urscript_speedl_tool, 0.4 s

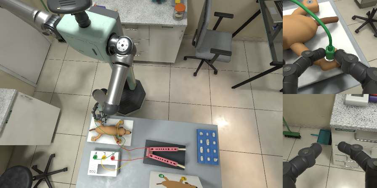R -741 1009 1084, -8 53 85, 99 -1 11, 23, tips 0 -21 145, 23 103 129, 0 19 147, -23 102 129. L -430 1199 209, -35 53 -77, -89 6 45, 10, tips 0 15 143, 23 -77 145, 0 -13 146, -23 -77 145. Base. Camera 1263, -4 94 33, 100 4 0

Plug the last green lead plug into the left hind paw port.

speedl(in_tool([0.000, -0.001, 0.000, 0.00, 0.00, 0.00]), a=5) # right
rq_move(209) # right
set_thumb([0.000, 0.000, 0.000]) # right
set_index([0.000, 0.000, 0.000]) # right
set_middle([0.000, 0.000, 0.000]) # right
set_ring([0.000, 0.000, 0.000]) # right
speedl(in_tool([0.009, 0.001, -0.051, 0.00, 0.00, 0.00]), a=5) # left
rq_move(215) # left
set_thumb([0.000, 0.013, 0.001]) # left
set_index([0.000, -0.009, -0.004]) # left
set_middle([0.000, -0.014, 0.002]) # left
set_ring([0.000, -0.009, -0.002]) # left
set_base([0.000, 0.000, 0.000])
